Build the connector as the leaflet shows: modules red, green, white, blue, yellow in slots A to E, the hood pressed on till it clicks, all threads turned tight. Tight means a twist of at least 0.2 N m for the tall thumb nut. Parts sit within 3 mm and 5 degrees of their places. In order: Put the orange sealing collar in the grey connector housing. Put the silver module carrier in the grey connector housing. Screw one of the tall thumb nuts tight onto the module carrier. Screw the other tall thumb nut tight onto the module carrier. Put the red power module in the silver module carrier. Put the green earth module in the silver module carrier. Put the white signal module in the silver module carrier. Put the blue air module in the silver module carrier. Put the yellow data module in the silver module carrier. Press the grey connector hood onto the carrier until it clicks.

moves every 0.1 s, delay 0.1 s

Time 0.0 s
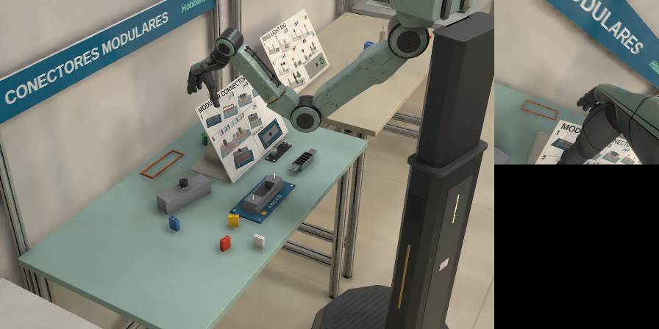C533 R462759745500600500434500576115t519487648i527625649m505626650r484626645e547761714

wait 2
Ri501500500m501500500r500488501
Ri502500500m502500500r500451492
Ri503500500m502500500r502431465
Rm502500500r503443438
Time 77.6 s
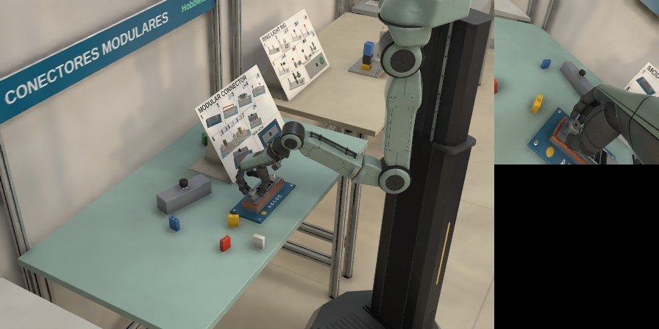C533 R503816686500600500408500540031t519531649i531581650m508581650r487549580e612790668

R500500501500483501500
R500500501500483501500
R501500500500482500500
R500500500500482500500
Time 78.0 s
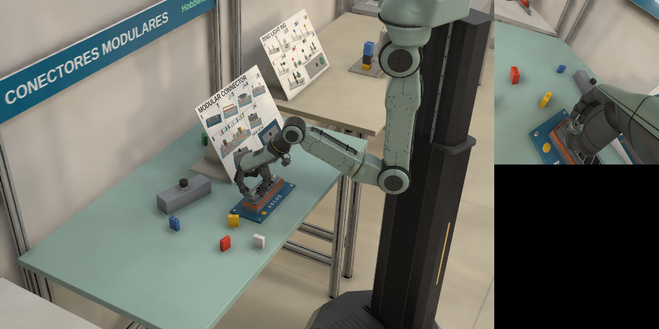C533 R503816686499600500401499513031t519531649i531581650m508581650r487549580e612790668

R500500500499484500500
R500500500499488500500
R500500500500491499500
hold
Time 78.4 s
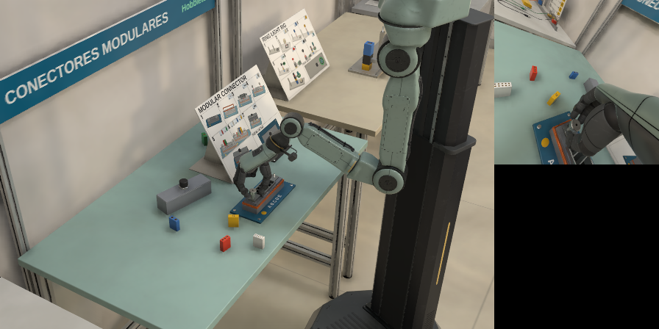C533 R503816686499600500401499489031t519531649i531581650m508581650r487549580e609790668

R500500500500499500500
hold
hold
Rt500502500i500498500m500497500
Rt500505500i500495500m500494500
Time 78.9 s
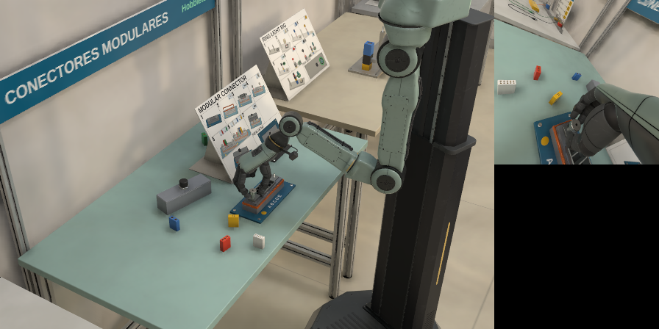C533 R503816686500600500401500485031t519531649i531581650m508581650r487549580e608790668

hold
Rt500504500i500495500m500494499
Rt500504500i500495500m500494500
Rt500504500i499500500m500499500
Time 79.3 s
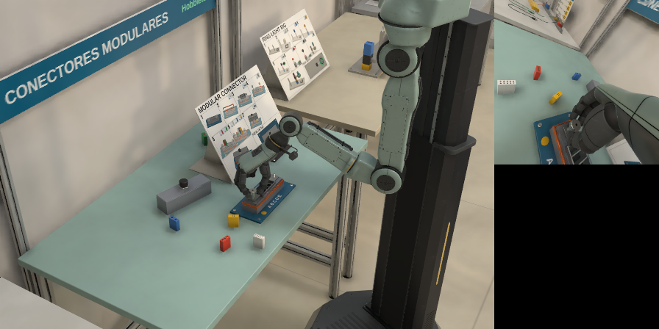C533 R503816686500600500401500485021t519536649i531577650m508575650r487549580e608790668

Rt501500500i499499500m500499500
Rt501513496i499492497m500492496r500500498
Rt503526490i498484495m499485493r500500496
Rt504534486i497480493m499482491
R500499500500502500500r500500497
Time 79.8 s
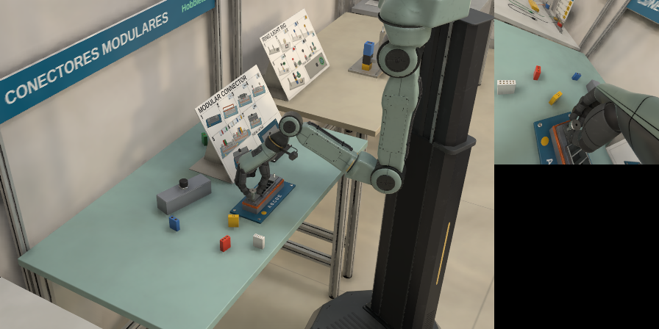C533 R503816686500600500401500485016t520539648i531575650m508573650r487549577e608790668

R500499500500508500500t503529488i497483494m499485493r500500497
R500499500500515500500t502523492i498487496m499488495r500500497
R500499500500518500500t502524491i498486495m499487494r500501497
R500499500500518500500t503523492i498487496m500488495r500501497
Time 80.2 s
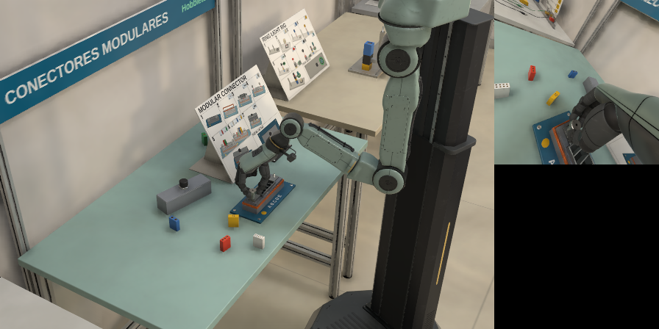C533 R503816686500600500400500497014t518540648i531574650m507573650r487549573e610790668

R500499501500518500500t505523492r500501497
R500499501500518500500i497489496m500487494r500501497
R501499501500518500500
R501499500501518500500t508524491i497488495m499487494r500501498
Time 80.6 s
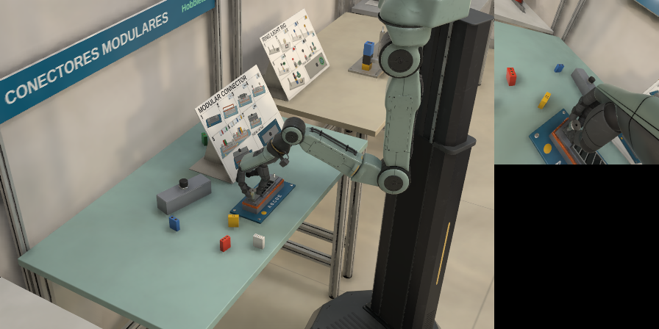C533 R503816686500600499403500525014t516540648i532573650m508573650r487550569e613790668

R500499500501519500500t509527490i497485495m499486494r500501499
R500499501500519500500t510530488i497483494m499484493
R500499501500518500500t511533487i496483494
R500499500500518500500t511533486
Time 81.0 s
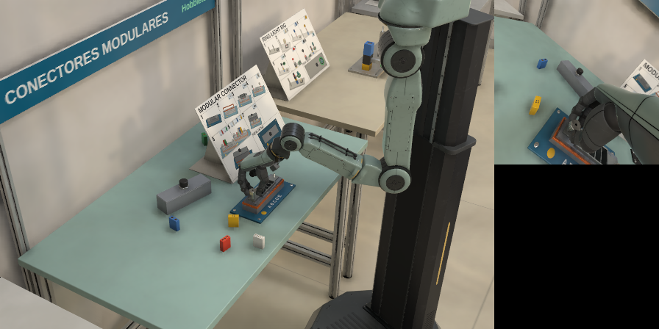C533 R503816686500600500414500551012t515540648i532573650m508571649r487551568e612790669

R500499500500518500500
R500499501500518499500
R500499501500519499500
R500500501500519499500t513533486i496482493
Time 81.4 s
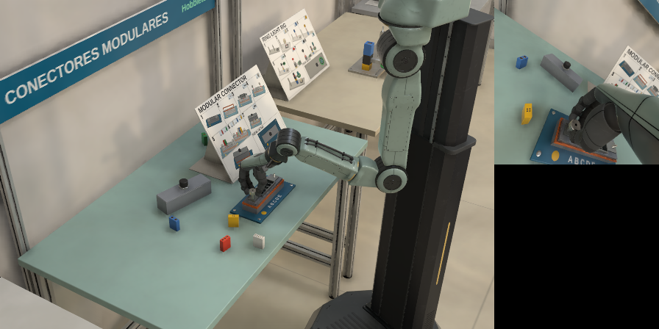C533 R503816685499600500430500572012t515541648i532573650m507571649r487551568e608790669

R500500501500519499500
R499499500500518500500t514533486m500490495
R498499499500518500500i495480492m500493496
R498499499500516499500
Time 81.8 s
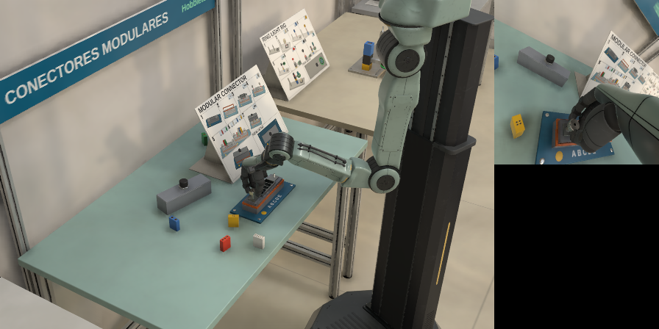C533 R504816686499600500454499589009t514541647i532573650m507566647r487551568e602790669

R498499500500510499500t517532486m500492496
hold
Rt517532486i497479492m500497499
R496499499
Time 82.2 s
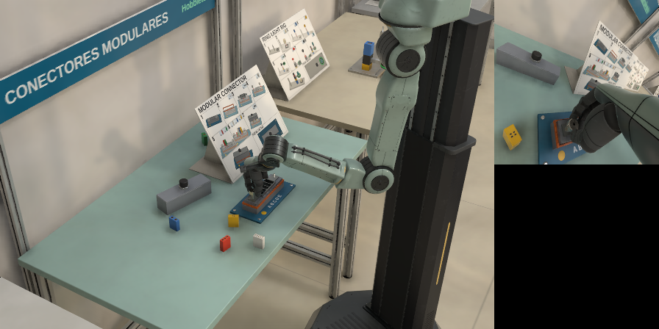C533 R504816686500600501468499595007t514542647i530574650m508562645r487551568e598790668

R499500500500500500500t517532486i497478491m500499500
hold
hold
hold
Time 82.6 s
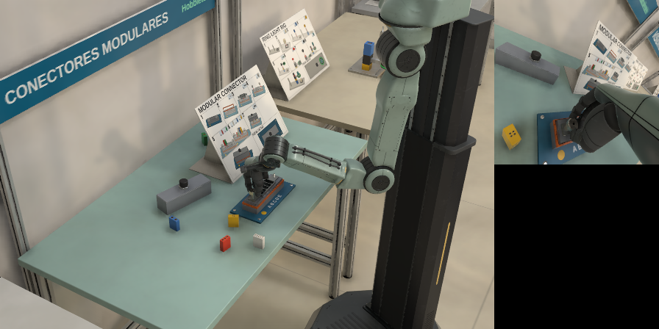C533 R505816686500600501469499595006t515543647i532574650m508562646r487551568e598790668

Rt514525491i496481493m500500501
R496500499t505510497i498493498m500501500
R495499499499499500500t500499500i500501500
R495499499
Ri500501500m500501500
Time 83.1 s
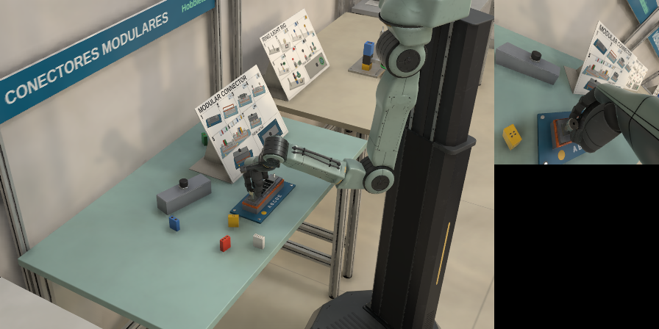C533 R504816686500600501469499595008t514541647i532575650m508562646r487551568e598790668

Rt502500500i500501500m500502500
Rt502499500i500503500m500504501
Rt504494500i500505500m501512502r500499503
Rt506491501i499506500m501520504r500499506
Rt506491501i499503500m501521504r500499506
